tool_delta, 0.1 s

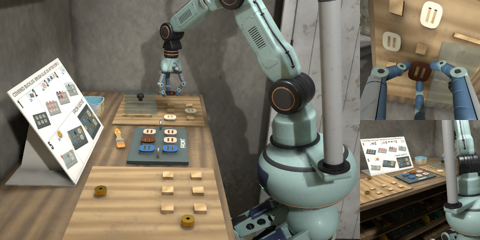R -29 450 1508, -1 100 0, -97 -1 25, 46, tips 0 -31 146, 27 16 146, -27 15 146. Base. Camera 539, 1 36 93, 100 -3 0

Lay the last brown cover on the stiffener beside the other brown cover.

R551485500500500500485t500509497i488493495m512494496
